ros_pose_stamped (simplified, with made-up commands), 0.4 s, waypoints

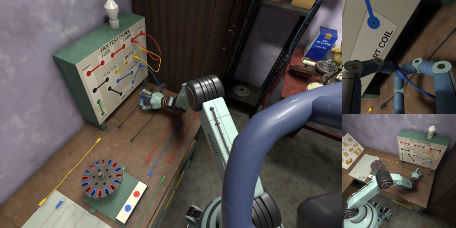R 604 -371 70, 95 1 -30, -30 -4 -95, 12, tips 0 -16 132, 11 6 131, -11 6 132. Base. Camera 140 236 852, 26 -58 -77, -88 -46 5
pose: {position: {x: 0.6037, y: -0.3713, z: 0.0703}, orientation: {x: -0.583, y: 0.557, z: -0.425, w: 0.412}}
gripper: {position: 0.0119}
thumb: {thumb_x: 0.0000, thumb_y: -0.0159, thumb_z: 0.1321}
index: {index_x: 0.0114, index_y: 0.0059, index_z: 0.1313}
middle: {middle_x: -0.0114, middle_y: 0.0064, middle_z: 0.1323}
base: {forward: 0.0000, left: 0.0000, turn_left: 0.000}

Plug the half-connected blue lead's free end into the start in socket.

pose: {position: {x: 0.6469, y: -0.3749, z: 0.0492}, orientation: {x: -0.538, y: 0.541, z: -0.459, w: 0.455}}
gripper: {position: 0.0000}
thumb: {thumb_x: 0.0000, thumb_y: -0.0134, thumb_z: 0.1306}
index: {index_x: 0.0076, index_y: 0.0044, index_z: 0.1293}
middle: {middle_x: -0.0070, middle_y: 0.0043, middle_z: 0.1298}
